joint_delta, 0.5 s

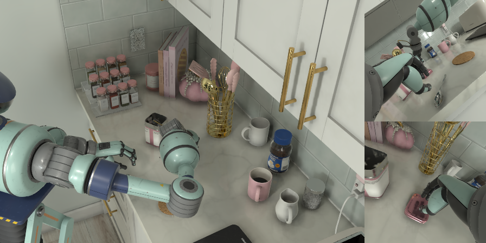R joints 32 76 -37 116 46 -68 72, 522 -415 54, 7 15 -99, 88 -48 -1, 22, tips 15 28 124, 24 65 126, 6 66 125, -10 40 66. L joints 50 4 -84 115 1 -58 51, 363 -255 72, 30 -46 -84, -42 72 -54, 22, tips 15 -28 124, 23 -66 125, 6 -65 125, -10 -40 66. Torso joints 443. Camera -690 -847 1197, 74 27 -61, 34 -94 0

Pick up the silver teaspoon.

R499500500500499501501499t500500500i500500500m500499500r500500500 L489500491504481494517499t500500500i500500500m500500500r500500500
